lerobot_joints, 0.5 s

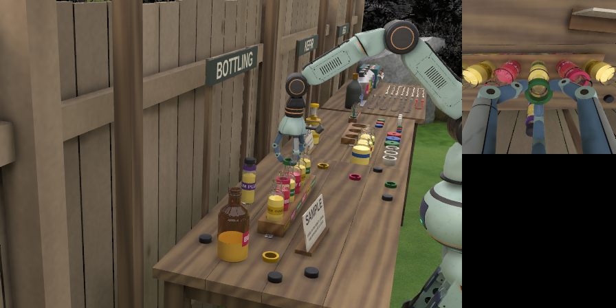R joints -15 32 87 -1 55 -45, 533 141 189, 0 1 -100, 50 86 1, 41, tips 0 -28 146, 24 14 146, -25 14 146. Torso joints 307. Base. Camera 153 1870 743, 31 -90 -30, -94 -34 4
{"j1.pos": -14.6, "j2.pos": 32.4, "j3.pos": 87.4, "j4.pos": -1.0, "j5.pos": 54.6, "j6.pos": -44.6, "grip.pos": 29, "thumb_x.pos": 0.0, "thumb_y.pos": -28.3, "thumb_z.pos": 146.2, "index_x.pos": 24.0, "index_y.pos": 13.7, "index_z.pos": 146.3, "middle_x.pos": -25.4, "middle_y.pos": 13.9, "middle_z.pos": 146.4, "t1.pos": 306.9, "forward.pos": 0.0, "left.pos": 0.0, "turn_left.pos": 0.0}

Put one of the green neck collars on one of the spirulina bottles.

{"j1.pos": -14.5, "j2.pos": 33.5, "j3.pos": 87.8, "j4.pos": -1.0, "j5.pos": 53.1, "j6.pos": -44.7, "grip.pos": 18, "thumb_x.pos": 0.0, "thumb_y.pos": -18.0, "thumb_z.pos": 142.4, "index_x.pos": 10.3, "index_y.pos": 6.5, "index_z.pos": 140.4, "middle_x.pos": -12.0, "middle_y.pos": 5.4, "middle_z.pos": 141.3, "t1.pos": 306.9, "forward.pos": -0.1, "left.pos": 0.2, "turn_left.pos": 0.0}
